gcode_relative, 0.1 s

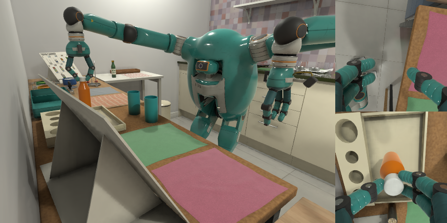R 662 -316 1005, 0 0 -100, -96 30 0, 18, tips 0 -17 145, 12 18 146, -12 19 146. L 469 395 939, 0 -1 -100, 98 -20 0, 45, tips 0 31 145, 12 -30 147, -12 -30 147. Base. Camera 1084 496 1138, -74 -60 -32, -63 78 1

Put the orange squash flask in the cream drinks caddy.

T1 G91 G1 X0.0 Y0.0 Z0.0 A0.0 B0.0 C0.0 S3.2
T2 G91 G1 X0.0 Y0.0 Z0.0 A0.0 B0.0 C0.0 S45.1
M100 (base) 26.9 3.1 0.0
